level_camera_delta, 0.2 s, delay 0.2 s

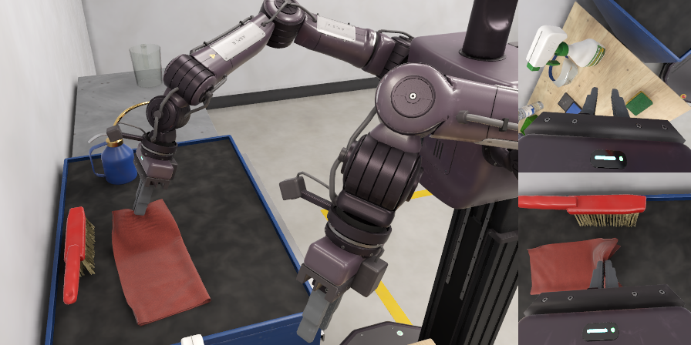R -246 568 754, -35 91 -23, -41 7 91, 3. L 65 456 371, -29 94 -17, 58 32 75, 25. Camera 648, 0 54 84, 100 1 0

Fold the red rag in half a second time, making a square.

R525455445500501507497 L499501499
